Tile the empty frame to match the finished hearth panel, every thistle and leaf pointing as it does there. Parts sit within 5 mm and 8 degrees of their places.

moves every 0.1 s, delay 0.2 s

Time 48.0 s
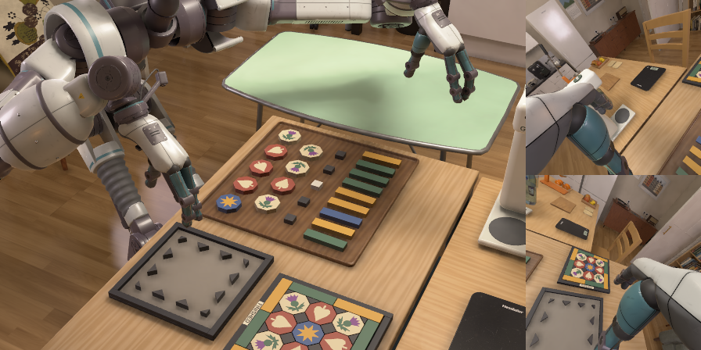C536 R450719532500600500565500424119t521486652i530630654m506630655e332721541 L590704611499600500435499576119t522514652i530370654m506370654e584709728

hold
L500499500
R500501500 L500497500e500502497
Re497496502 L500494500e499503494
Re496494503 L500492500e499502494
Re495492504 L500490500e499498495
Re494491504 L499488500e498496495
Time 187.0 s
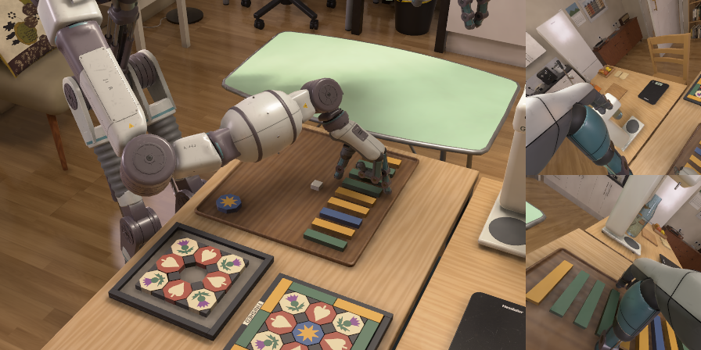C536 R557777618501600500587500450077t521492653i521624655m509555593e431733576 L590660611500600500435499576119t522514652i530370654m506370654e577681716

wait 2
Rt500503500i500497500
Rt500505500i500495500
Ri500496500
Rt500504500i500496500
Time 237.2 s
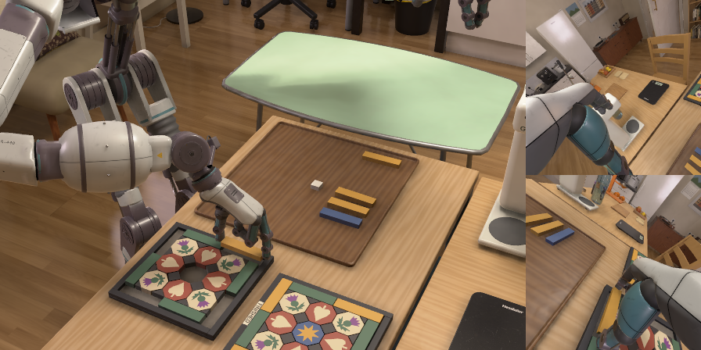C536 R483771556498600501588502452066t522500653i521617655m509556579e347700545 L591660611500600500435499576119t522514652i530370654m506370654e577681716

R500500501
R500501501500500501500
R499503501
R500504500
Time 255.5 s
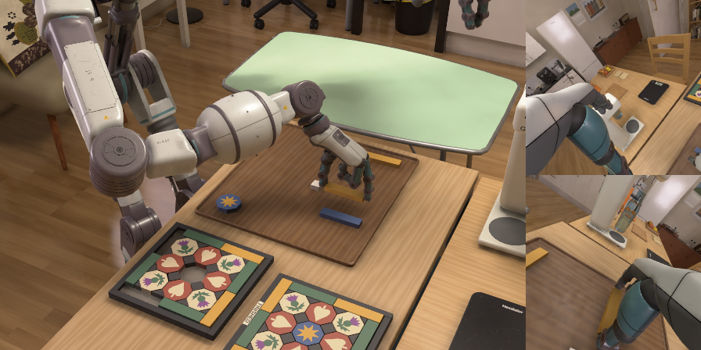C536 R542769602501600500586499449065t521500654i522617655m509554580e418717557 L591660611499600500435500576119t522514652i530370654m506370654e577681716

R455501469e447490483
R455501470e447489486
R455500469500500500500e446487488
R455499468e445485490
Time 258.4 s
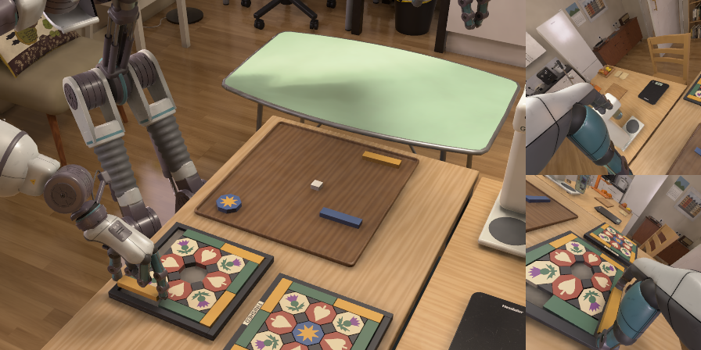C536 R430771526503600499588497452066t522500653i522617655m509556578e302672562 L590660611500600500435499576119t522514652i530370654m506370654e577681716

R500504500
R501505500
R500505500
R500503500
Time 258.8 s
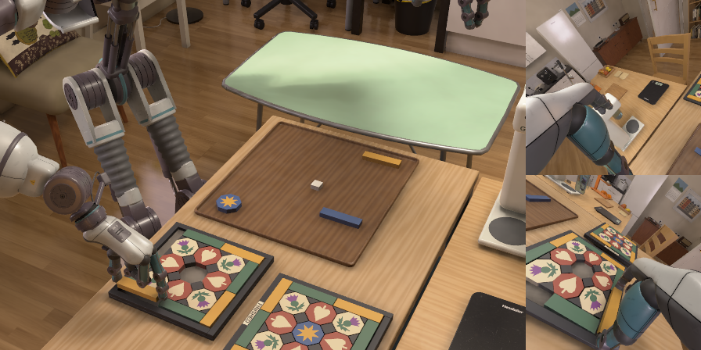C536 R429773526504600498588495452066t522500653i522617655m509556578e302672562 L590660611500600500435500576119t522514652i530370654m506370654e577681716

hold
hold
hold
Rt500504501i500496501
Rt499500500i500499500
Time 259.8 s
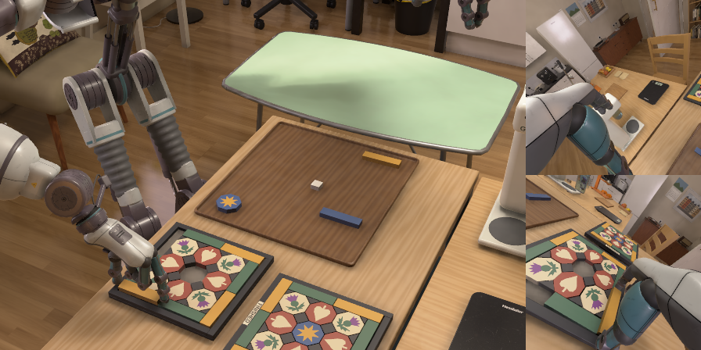C536 R430774526504600498588495452068t522498653i521618655m509556578e302673562 L590660611500600500435499576119t522514652i530370654m506370654e577681716

Rt500493500i500508499m500497509
Rt500494500i500505499m500498509
Rm500500507
Rm500501505
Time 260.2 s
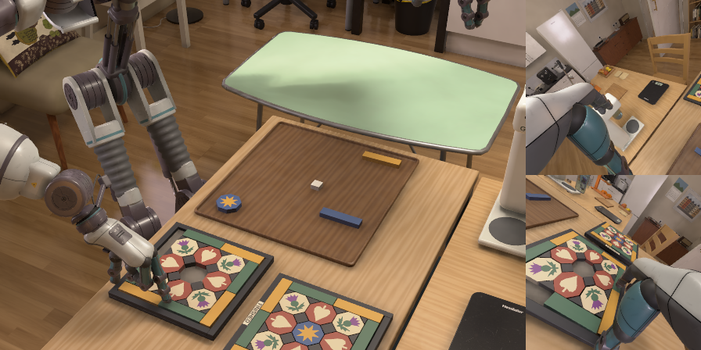C536 R430774526504600498588495452078t521491653i521626654m509554585e302673562 L590660611500600500435499576119t522514652i530370654m506370654e577681716

Rm500501504
hold
hold
R500498500t500502500i500498500
R501495501t500505501i500495501m500500499
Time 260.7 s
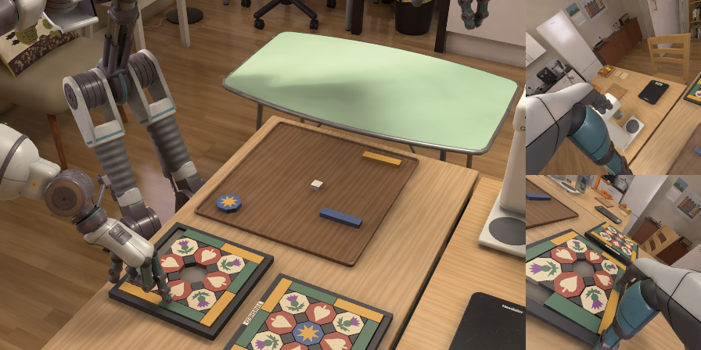C536 R430774526504600498588495452080t521490653i521626654m509555592e302673562 L590660611500600500435499576119t522514652i530370654m506370654e577681716

R506491505t500501500i500499500m499500500
R513489511i500504499
R525491522m500500501e513507491
R536496530e523513485
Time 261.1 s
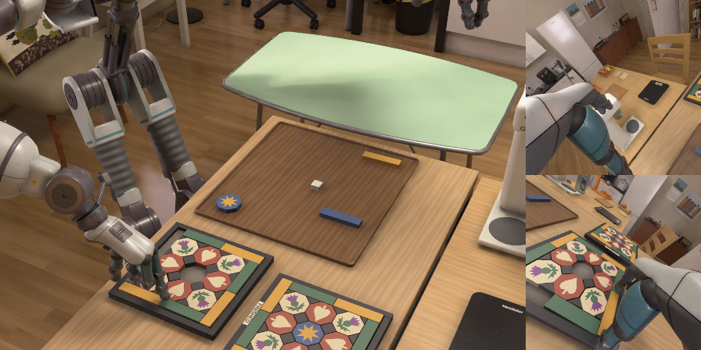C536 R430773527504600498587495452073t521493654i522618656m509555592e302673562 L590660611500600500435499576119t522514652i530370654m506370654e577681716

R542498535500499501500
R543499535
R542500536
R542501536
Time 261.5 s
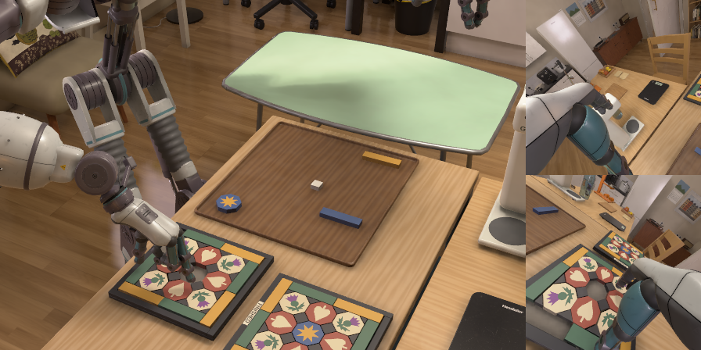C536 R444769539503600498588496452076t521492653i521623655m509555593e310678557 L590660611500600500435500576119t522514652i530370654m506370654e577681716

R542500536
R542499536501499500500e542525487
R542500536e545523488
R542500535e548525490
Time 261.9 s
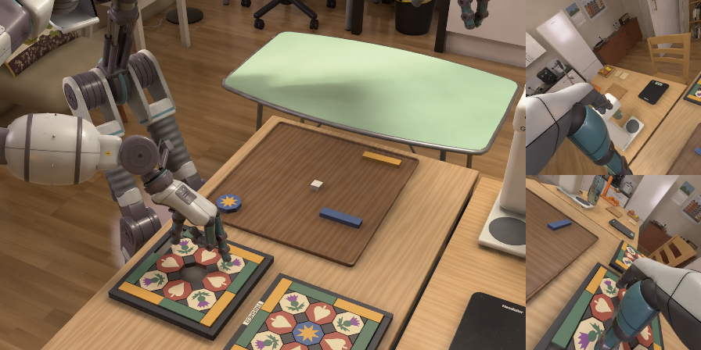C536 R462769554503600498588496452076t521492653i521623655m509555593e325690550 L590660611500600500435499576119t522514652i530370654m506370654e577681716

R542500535e550526492
R541500535e551526495
R541500535e553524498
R542500536e555523501
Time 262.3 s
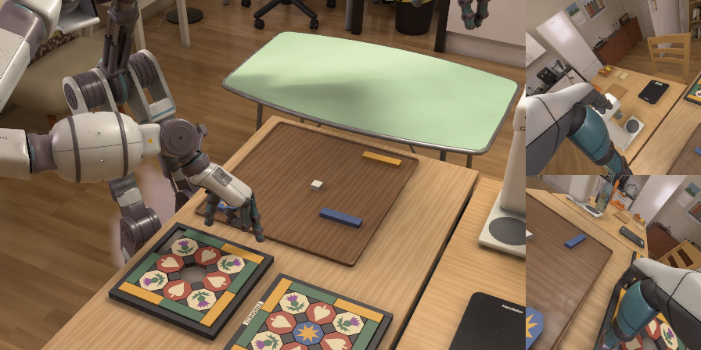C536 R480769569503600499588497453076t521492653i521623655m509555593e346700546 L590661611500600501435499576119t522514652i530370654m506370654e577681716

R542500536e556522503
R542500536500499501500e556520506
R541501536e556519509
R542499536e555516511
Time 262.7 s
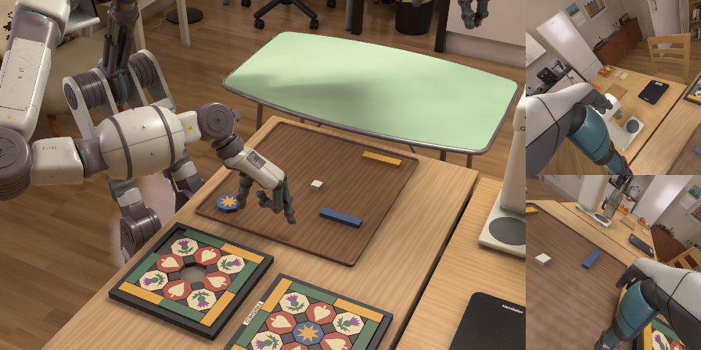C536 R496769582503600499588497453076t521492653i521623655m509555593e369710546 L590660611500600500435499576119t522514652i530370654m506370654e577681716

R541501536e554516513
R542499535e554513516
R541500535e553512518
R542499535e552509520
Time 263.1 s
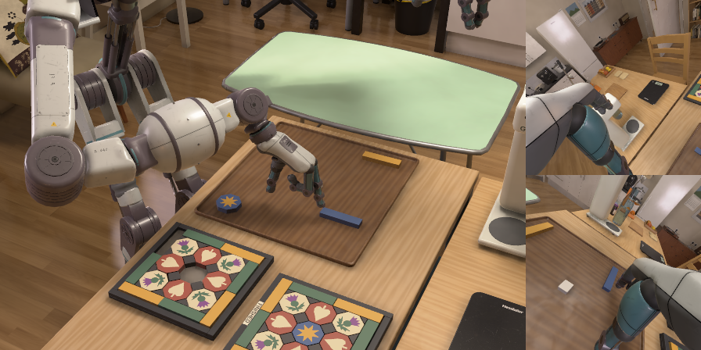C536 R516769599501600500589498454076t521492653i521623655m509555593e393717550 L590660611500600500435499576119t522514652i530370654m506370654e577681716

R541500536e550509523
R542499536500499500500e549506525
R541500536e548505526
R541500535e546504528
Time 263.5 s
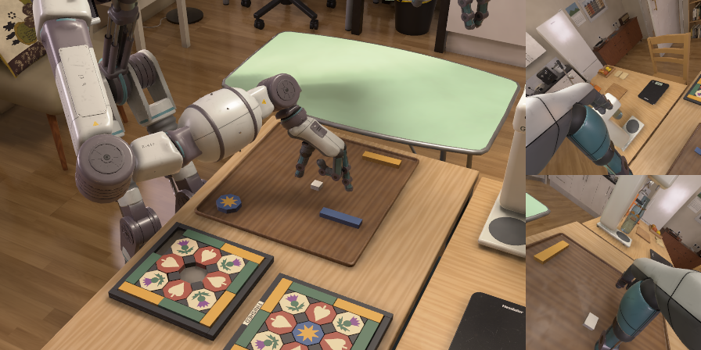C536 R534769614501600499589499454076t521492653i521623655m509555593e416722559 L590660611500600500435499576119t522514652i530370654m506370654e577681716

R541501535e544503530
R542500536e543501532
R541500536e542499533
R540500534e539498533
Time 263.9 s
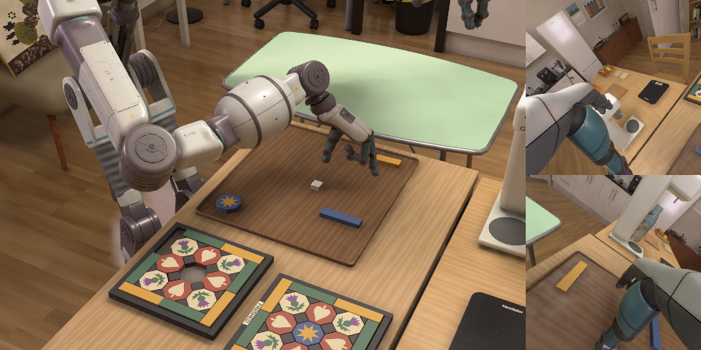C536 R552770630500600500589499454076t521492653i521623655m509555593e436723571 L590660611500600500435499576119t522514652i530370654m506370654e577681716

R535501530e532498530
R528503524e524499525
R516504513
R506505504
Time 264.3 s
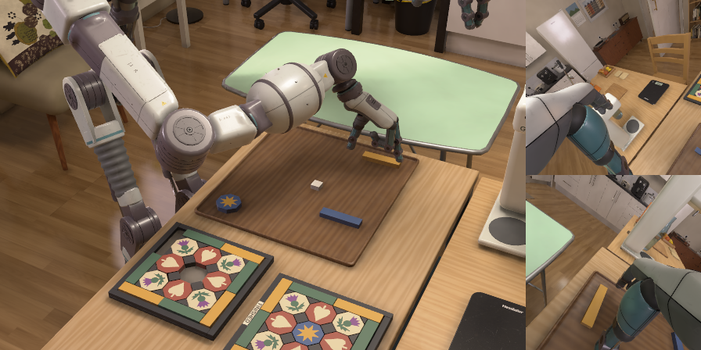C536 R569770644500600500589500454076t521492653i521623655m509555593e453722585 L591660611500600500435499576119t522514652i530370654m506370654e577681716

R501504499501500500500
hold
hold
hold
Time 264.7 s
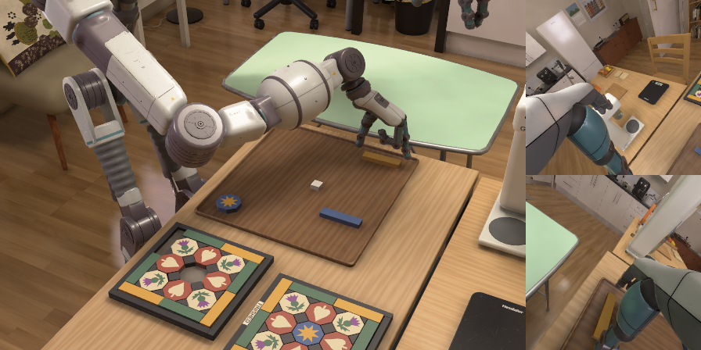C536 R573772648500600500589500454076t521492653i521623655m509555593e457723589 L590660611500600500435499576119t522514652i530370654m506370654e577681716

R499505501
R498511501499499499500
R498515501
R499513500
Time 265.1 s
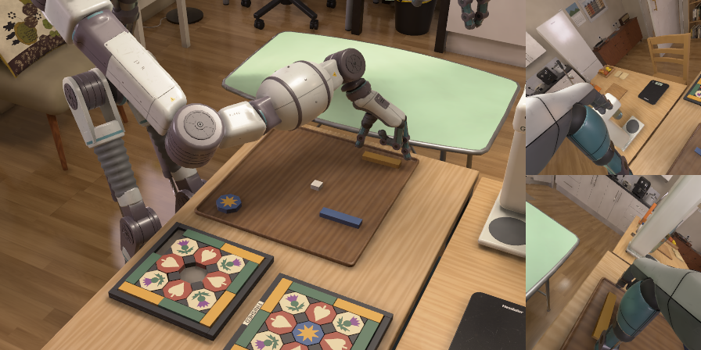C536 R573772648500600500589500454076t521492653i521623655m509555593e456723589 L590660611500600500435500576119t522514652i530370654m506370654e577681716

R500508500
hold
hold
hold
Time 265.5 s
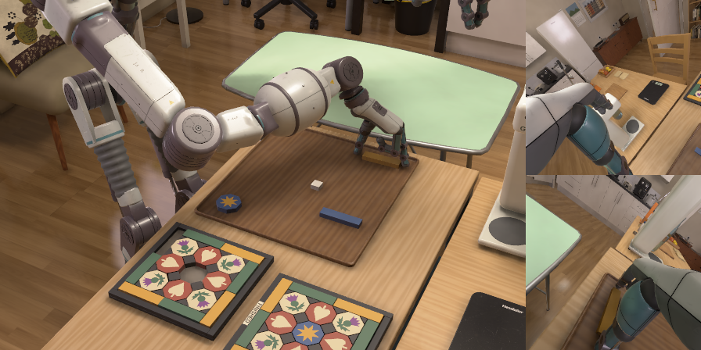C536 R573778648501600499589499455076t521492653i521623655m509555593e455726590 L590660611500600500435499576119t522514652i530370654m506370654e577681716

Rt500504500i500498500
Rt500505500i500496500
Rt500505500i500498499
Rt500505500i500506498
Rt500502501i500506499
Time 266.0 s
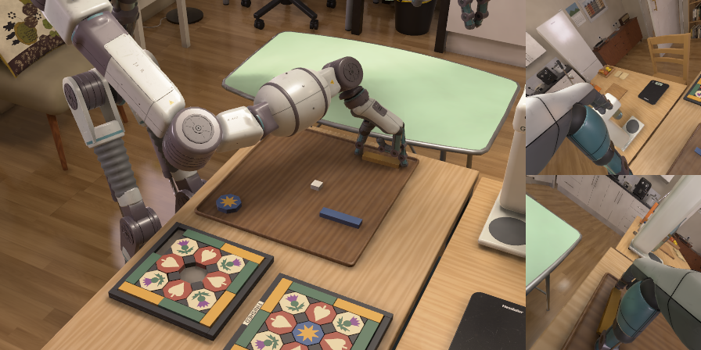C536 R573778648501600499589499455070t522496653i522617656m509555593e455726590 L590660611500600500435499576119t522514652i530370654m506370654e577681716

Rt500505501i500501500m500500497
Rt500508501i500495501m500499496
Rt500508501i500493502m500499496
Rm500500496
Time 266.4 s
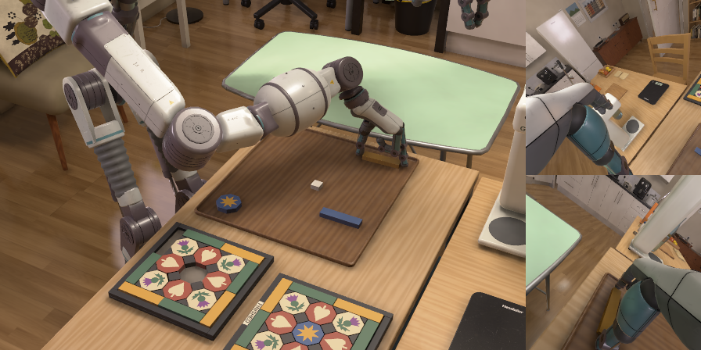C536 R573778648501600499589499455068t522498654i522620656m509555592e455726590 L590660611500600500435499576119t522514652i530370654m506370654e577681716

Rm500500496
R500499500m500500496
R500497500t500507501m500500496
R499492499m500500496
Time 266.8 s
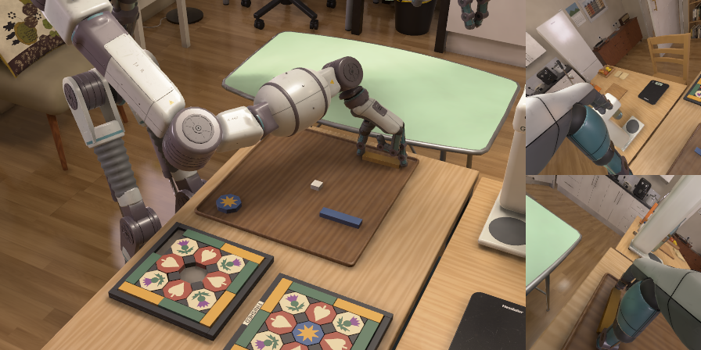C536 R573777648501600499589499455065t522500654i522618656m509554587e455726590 L590660611500600500435499576119t522514652i530370654m506370654e577681716

R497485498500499500500e500492493
R489482492500496500500m500500497e493491483
R476482484500492500500e480491470
R464488478500489501500m500501498e468493461
